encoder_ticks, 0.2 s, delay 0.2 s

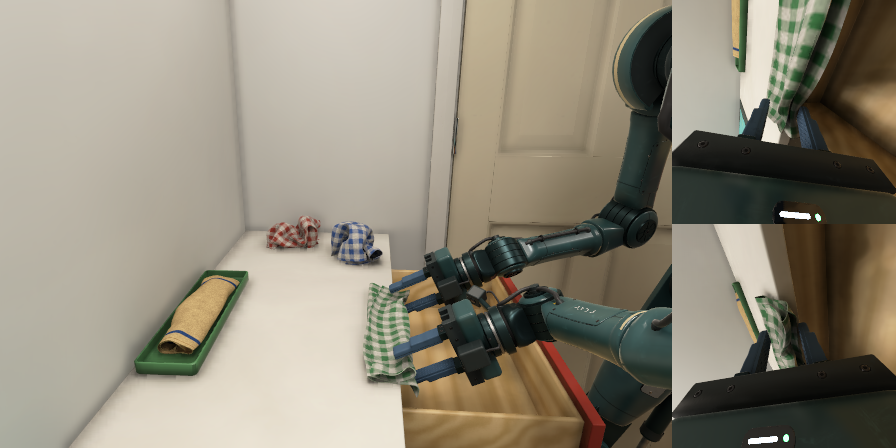R joints -5 9 -27 96 -37 -35 139, 494 -130 789, 89 2 -45, -45 -1 -89, 40. L joints 43 26 -98 94 -24 -74 16, 487 83 792, 89 3 -45, -45 -1 -89, 40. Torso joints 447. Base. Camera 528 665 1208, 11 -94 -32, -99 -11 0
1990,2151,1746,3145,1624,1652,3635,40,2535,2339,934,3114,1770,1201,2231,40,447,0,0,2048

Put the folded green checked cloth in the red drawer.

1992,2153,1746,3148,1630,1648,3631,40,2537,2341,936,3118,1771,1199,2228,40,447,0,0,2048
